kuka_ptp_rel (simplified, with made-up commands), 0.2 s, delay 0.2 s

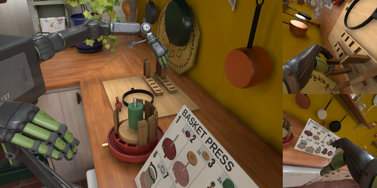R joints 117 76 -88 117 -94 61 -153, 478 -277 1223, 31 11 -94, 89 32 33, 96, tips 15 -12 123, 21 106 124, 4 106 125, -13 107 122, -28 104 102. L joints 106 80 -112 56 136 -60 -100, 494 618 1025, 37 22 -90, -58 81 -4, 22, tips 15 -28 125, 24 -65 126, 7 -65 125, -10 -40 66, -21 -39 59. Torso joints 452. Base. Camera 730 -478 1502, -28 81 -51, 95 32 -1

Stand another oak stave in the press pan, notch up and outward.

L: GRIP(14.0)
L: SET_thumb({thumb_x 0.1, thumb_y -5.9, thumb_z 0.0})
L: SET_index({index_x 0.0, index_y 6.3, index_z -0.1})
L: SET_middle({middle_x 0.0, middle_y 4.9, middle_z 0.0})
